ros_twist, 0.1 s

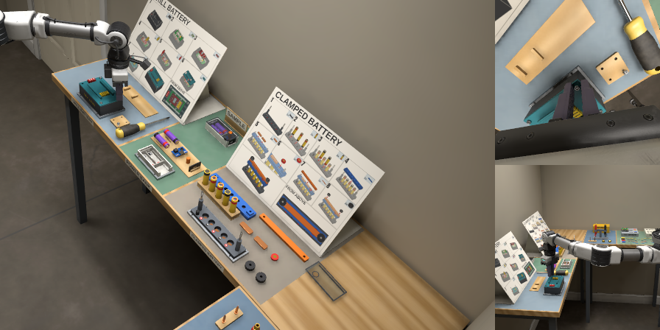R 848 -48 63, 0 0 -100, -45 -89 0, 13. Base. Camera 144 -1223 1111, 56 46 -69, 74 -65 17

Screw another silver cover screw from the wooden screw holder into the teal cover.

twist: {linear: {x: 0.003, y: 0.001, z: 0.025}, angular: {x: 0.00, y: 0.00, z: 0.33}}
gripper: {position: 0.023}
cmd_vel: {linear: {x: 0.000, y: 0.000}, angular: {z: 0.00}}
